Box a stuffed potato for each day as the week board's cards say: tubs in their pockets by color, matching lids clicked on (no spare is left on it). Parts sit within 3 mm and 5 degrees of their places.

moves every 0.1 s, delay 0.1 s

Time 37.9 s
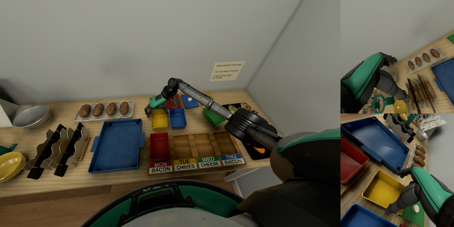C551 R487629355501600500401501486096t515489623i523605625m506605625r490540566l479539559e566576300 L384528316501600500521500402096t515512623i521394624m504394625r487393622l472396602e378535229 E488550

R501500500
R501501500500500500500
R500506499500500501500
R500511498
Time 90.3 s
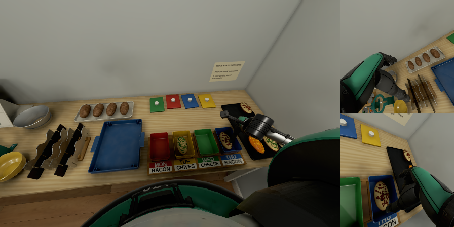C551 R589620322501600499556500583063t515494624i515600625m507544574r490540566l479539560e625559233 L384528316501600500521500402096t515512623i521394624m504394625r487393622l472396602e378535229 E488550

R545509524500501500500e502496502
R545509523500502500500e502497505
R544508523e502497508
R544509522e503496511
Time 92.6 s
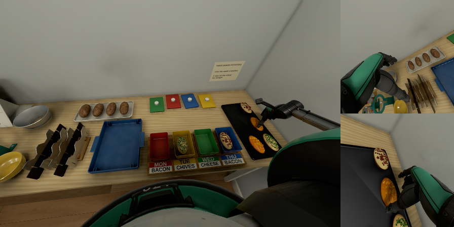C551 R640633348502600499560500580063t515494624i515600625m507544574r490540566l479539560e628553249 L384528316501600500521500402096t515512623i521394624m504394625r487393622l472396602e378535230 E488550

R499510498500494500500
R499514499501493500500
R499516499501495500500
R500516500
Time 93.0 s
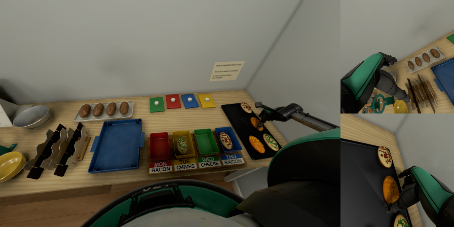C551 R640638347502600500553499585063t515494624i515600625m507544574r490540566l479539560e628554249 L384528316501600500521500402096t515512623i521394624m504394625r487393622l472396602e378535230 E488550

R500514500
R500510500
hold
hold
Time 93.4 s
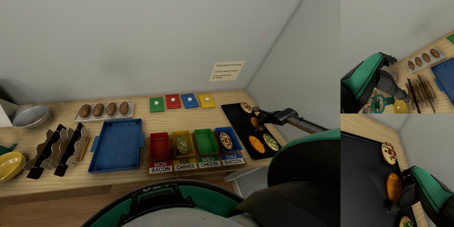C551 R640644347502600500552499586063t515494624i515600625m507544574r490540566l479539560e627557250 L384528316501600500521500402096t515512623i521394624m504394625r487393622l472396602e378535230 E488550

hold
R500500500
Rt500503500i500497500
Rt500505500i500495500
Rt500505500i500495500
Rt500505500i500496500
Rt500505500i500495500
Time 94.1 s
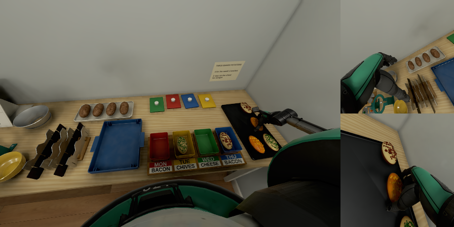C551 R640644347502600500552499586055t515499624i515595625m507544574r490540566l479539560e627557250 L384528316501600500521500402096t515512623i521394624m504394625r487393622l472396602e378535230 E488550

Rt500505500
Rt500505500i500496500
Rt500501500i500499500
Rt500507501i500493501m500500499r500500499l500500499
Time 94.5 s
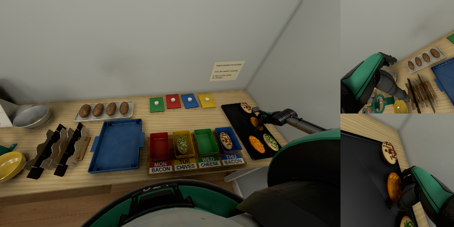C551 R640644347502600500552499586049t515503624i515591625m507544574r490540566l479539560e627557250 L384528316501600500521500402096t515512623i521394624m504394625r487393622l472396602e378535230 E488550

Rt500514500i501486500m500500497r500500497l501500497
Rt500518500i501482500
Rm500500497r500500497
Rt502519499i501483499m500500497r500500497l501500498
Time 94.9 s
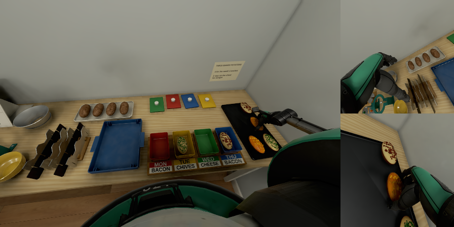C551 R640644347502600500552499586046t515505625i515588626m507544571r490540563l479539557e627557250 L384528316501600500521500402096t515512623i521394624m504394625r487393622l472396602e378535230 E488550

Rm500500497l500500498
Rm500500497r500500497l500500498
Rm500500497r500500497l500500498
hold
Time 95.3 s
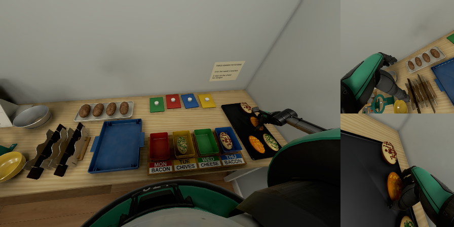C551 R640644347502600500552499586045t515506625i516587625m507544568r490540560l479539555e627557250 L384528316501600500521500402096t515512623i521394624m504394625r487393622l472396602e378535230 E488550

Rt501517499m500500497r500501498l500501498
R501498500
hold
Rm500501498r499501499l500501499
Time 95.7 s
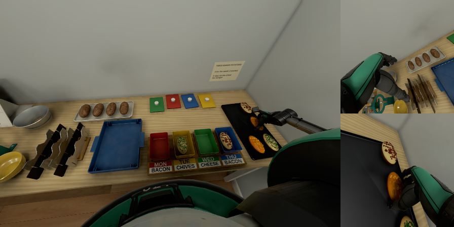C551 R640644347502600500552499586045t515506624i516587625m507544564r490540558l479540553e627557250 L384528316501600500521500402096t515512623i521394624m504394625r487393622l472396602e378535230 E488550

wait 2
Rr500501499l500501499
hold
R500495499
R499490499
R497481499
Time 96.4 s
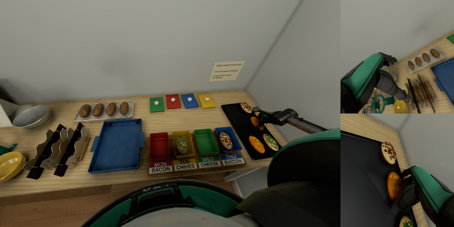C551 R640642347502600500552499585045t515506624i516587625m507545562r490542556l478542551e627555250 L384528316501600500521500402096t515512623i521394624m504394625r487393622l472396602e378535229 E488550

R494473498
R483468494
R471467490
R461472485e499502480
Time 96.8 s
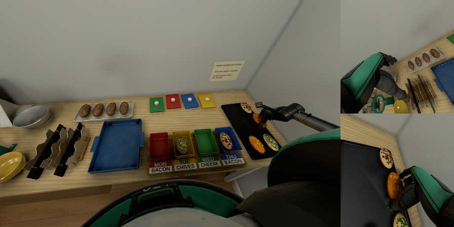C551 R637633346502600500552499585045t515506624i516587625m507545562r490542556l478542551e628553246 L384528316501600500521500402096t515512623i521394624m504394625r487393622l472396602e378535229 E488550

R454481482e496510481
R449489481499499500500e492519483
R448496481e493516489
R448498481e496508495
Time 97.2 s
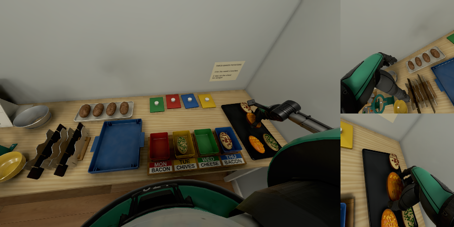C551 R618624339503600500552499586045t515506624i516587625m507545562r490542556l478542551e627557237 L384528316501600500521500402096t515512623i521394624m504394625r487393622l472396602e378535230 E488550

R448500480e498505500
R448500480e498506505
R448500480e499505510
R448500480
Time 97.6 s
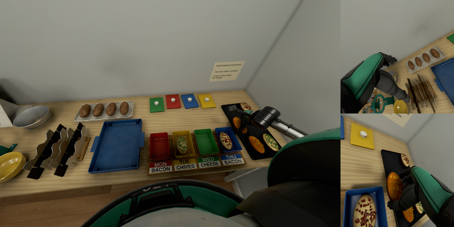C551 R596624331503600500552498586045t515506624i516587625m507545562r490542556l478542551e625561237 L384528316501600500521500402096t515512623i521394624m504394625r487393622l472396602e378535229 E488550

R448500480
R449500481
R450500481
R453501482
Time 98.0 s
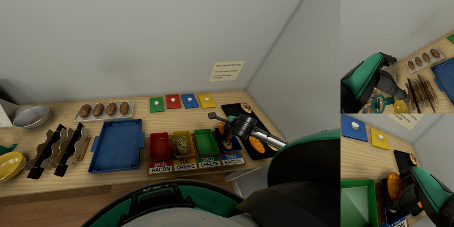C551 R570624321503600500552498586045t515506624i516587625m507545562r490542556l478542551e620570244 L384528316501600500521500402096t515512623i521394624m504394625r487393622l472396602e378535229 E488550

R459503484t502518500i500483500r500501500
R469505488
R480506492e488514504
R490504496
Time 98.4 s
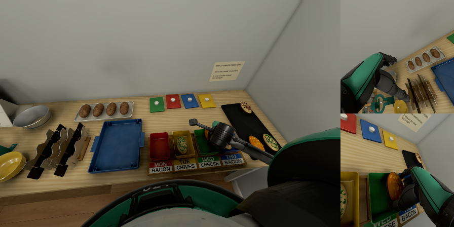C551 R555625316503600500551498586045t516506625i515588625m507545562r490543556l478542551e613580246 L384528316501600500521500402096t515512623i521394624m504394625r487393622l472396602e378535229 E488550

hold
hold
hold
R500499500
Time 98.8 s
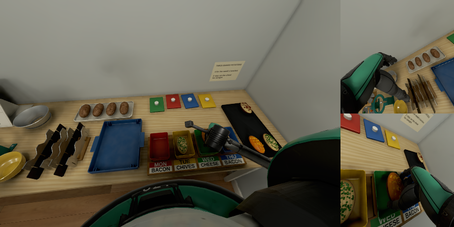C551 R553626315502600500551499586046t516506625i515588625m507545562r490543556l478542551e611581247 L384528316501600500521500402096t515512623i521394624m504394625r487393622l472396602e378535230 E488550

hold
R499503500
R498509500500501500500
R497516500
R498522500500501500500
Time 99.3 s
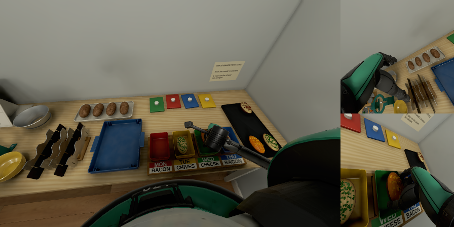C551 R552629315502600500552499585046t516506625i515588625m507545562r490543556l478542551e610583246 L384528316501600500521500402096t515512623i521394624m504394625r487393622l472396602e378535230 E488550

R499523500
R500520500
R500515500
R500511500t500518499
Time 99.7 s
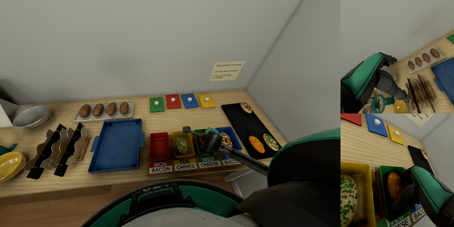C551 R552638315502600500552499585046t516506625i515588625m507545562r490543556l478542551e609584245 L384528316501600500521500402096t515512623i521394624m504394625r487393622l472396602e378535230 E488550

R501506500
R500502500
hold
hold
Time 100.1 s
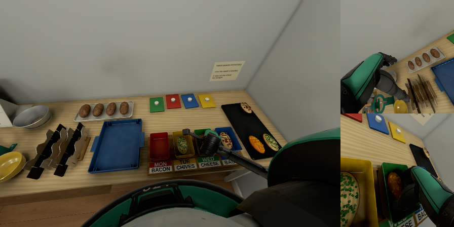C551 R552641315502600500552499585045t515506624i515588625m507545562r490543556l478542551e608585244 L384528316501600500521500402096t515512623i521394624m504394625r487393622l472396602e378535230 E488550

hold
Rt501509500i501491500
Rt501500500i500499500
Rt500499500i500501500
Rt500499500i500501500
Rt500499500i500502500
Rt500498500i500502500
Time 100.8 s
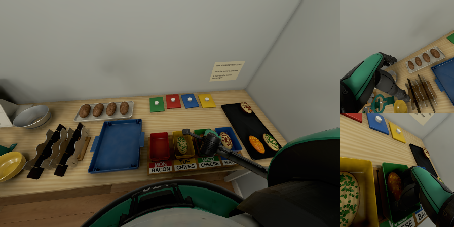C551 R552641315502600500552499585049t515503624i515590625m507545562r490543556l478542551e608585244 L384528316501600500521500402096t515512623i521394624m504394625r487393622l472396602e378535230 E488550

Rt500491500i500509500m500499504r500499502l501498502
Rt500490500i500509500m500498507r500498506l500499503
Rt500493500m500499508r500499505l501498505
Rm500500506r500499503l500499504
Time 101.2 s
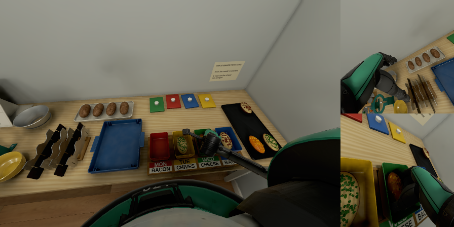C551 R552641315502600500552499585063t515494624i515600625m507543568r490541560l478541553e608585244 L384528316501600500521500402096t515512623i521394624m504394625r487393622l472396602e378535230 E488550

R500496500m500500505r500500502
R500488500r500500502l500500502
R500478500r500500502e504495505
R500469499r500500502l500500502e505494507
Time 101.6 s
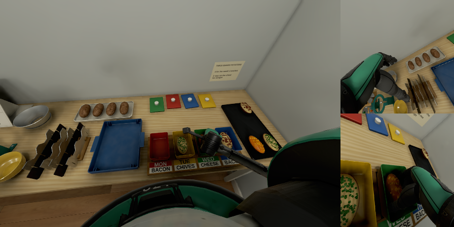C551 R552636315502600500552499585064t515493624i515600625m507543574r490541563l478540557e609584245 L384528316501600500521500402096t515512623i521394624m504394625r487393622l472396602e378535230 E488550

R500460500r500500502
R500454500r500500502
R508458506500497500500l501500501
R521471516499492500500r500499501
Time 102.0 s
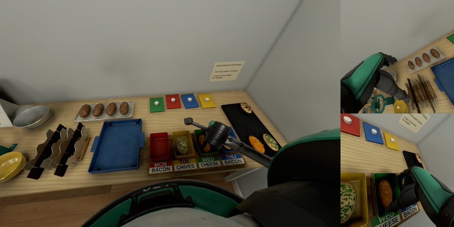C551 R552620315502600500552499585064t515493624i515600625m507543574r490541565l478540559e610582248 L384528316501600500521500402096t515512623i521394624m504394625r487393622l472396602e378535229 E488550

R532484524499487500500l501499501
R537495529500484500500
R539500531500483500500
R540501532500483500500
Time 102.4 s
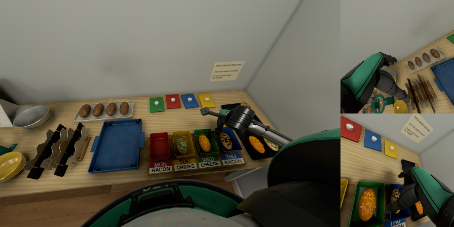C551 R568614327502600499531500595064t515493624i515600625m507543574r490540566l479539560e623565246 L384528316501600500521500402096t515512623i521394624m504394625r487393622l472396602e378535229 E488550

R540501532501483500500
R540501532501483500500
R541501532500484500500
R542501532500484500500
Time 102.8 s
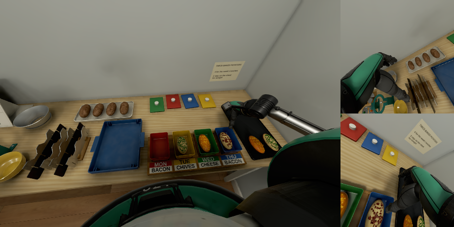C551 R583615339502600499509501600064t515493624i515600625m507543574r490540566l479539560e627558244 L384528316501600500521500402096t515512623i521394624m504394625r487393622l472396602e378535230 E488550

R541501532501483501500e506481513
R541501532501483501500
R540501532500483500500
R538501531500484500500
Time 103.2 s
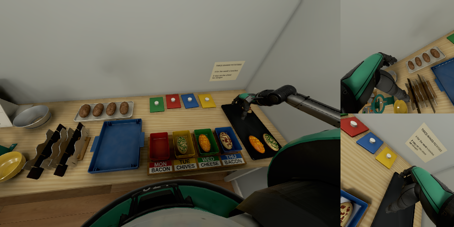C551 R601615353501600499484501599064t515493624i515600625m507543574r490540566l479539560e629550249 L384528316501600500521500402096t515512623i521394624m504394625r487393622l472396602e378535230 E488550

R533501527501486500500e498475532
R527500519501491500500e497483522
R522499512501494499500e497498513
R517501510500494499500e495518507
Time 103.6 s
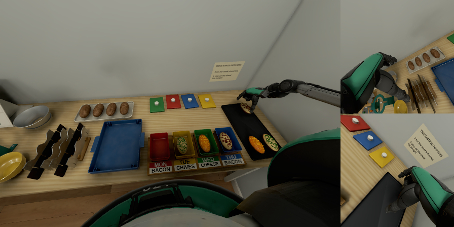C551 R615616363502600499465501594064t515493624i515600625m507543574r490540566l479539560e629540263 L384528316501600500521500402096t515512623i521394624m504394625r487393622l472396602e378535229 E488550

R513501511500494500500e493528506
R510505510500495500500e491529507
R509508508500496500500
R505504505
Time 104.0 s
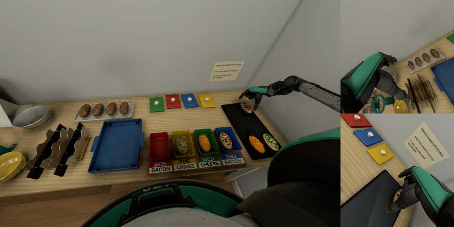C551 R620618367501600499459501591064t515493624i515600625m507543574r490540566l479539560e626549265 L384528316501600500521500402096t515512623i521394624m504394625r487393622l472396602e378535230 E488550

hold
hold
R500500500
R502506501500502500500
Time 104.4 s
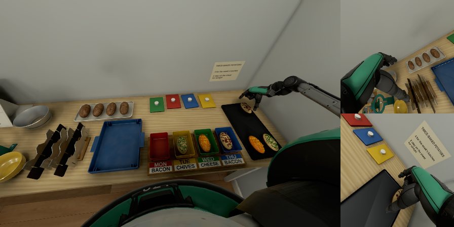C551 R620619368502600500458501591064t515493624i515600625m507543574r490540566l479539560e624553266 L384528316501600500521500402096t515512623i521394624m504394625r487393622l472396602e378535230 E488550

R503512503500505500500
R506514505500509500500
R509512507501513500500
R511510508501516500500
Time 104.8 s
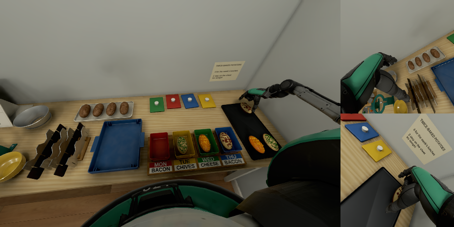C551 R623624370501600499470501595064t515493624i515600625m507543574r490540566l479539560e623555267 L384528316501600500521500402096t515512623i521394624m504394625r487393622l472396602e378535229 E488550

R512509509500518500500
R513507510500519500500
R513506511501519499500
R513506511501519499500
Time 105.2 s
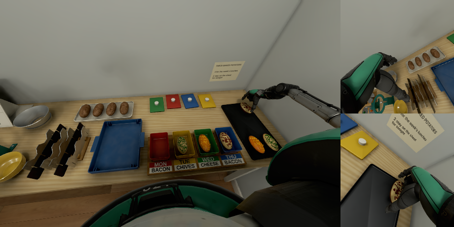C551 R629627374501600499497501600064t515493624i515600625m507543574r490540566l479539560e621558270 L384528316501600500521500402096t515512623i521394624m504394625r487393622l472396602e378535229 E488550

R512506510500519500500
R513506510500519500500
R512506510500519499500
R512506509501518499500
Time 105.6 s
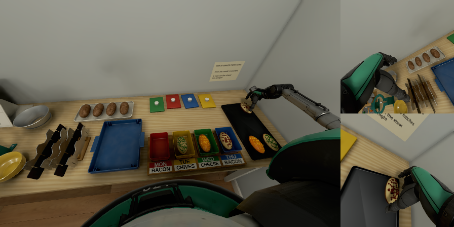C551 R633630378501600499522501598064t515493624i515600625m507543574r490540566l479539560e618560273 L384528316501600500521500402096t515512623i521394624m504394625r487393622l472396602e378535229 E488550

R510506508501516499500
R508506506500512500500
R505504504500508500500
R503503502
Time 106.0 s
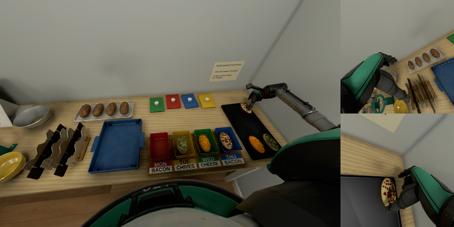C551 R637633381501600499542500591064t515493624i515600625m507543574r490540566l479539560e614564277 L384528316501600500521500402096t515512623i521394624m504394625r487393622l472396602e378535229 E488550

hold
hold
hold
R499507499
R498514498
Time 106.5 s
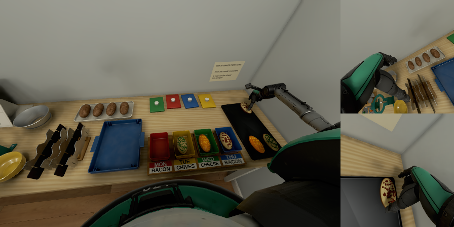C551 R637633382501600499543500590064t515493624i515600625m507543574r490540566l479539560e613564278 L384528316501600500521500402096t515512623i521394624m504394625r487393622l472396602e378535229 E488550

R499520498
R500521499
R500517500
R500511500
